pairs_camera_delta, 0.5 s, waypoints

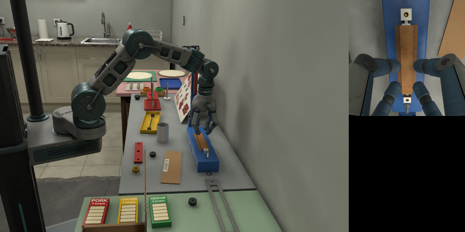R 118 55 1160, -4 92 39, -77 -27 58, 36, tips 0 -28 158, 27 0 158, 0 28 157, -28 0 158. Base. Camera 608, 3 -92 -39

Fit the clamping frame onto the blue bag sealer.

position x=+15 y=+34 z=-126 rotation rx=-1.1 ry=+30.5 rz=+12.7 grip=+36 thumb thumb_x=+0 thumb_y=-18 thumb_z=+0 index index_x=+18 index_y=+0 index_z=+0 middle middle_x=+0 middle_y=+18 middle_z=+0 ring ring_x=-17 ring_y=+0 ring_z=-1 | base forward=+0 left=+0 turn_left=+0.0
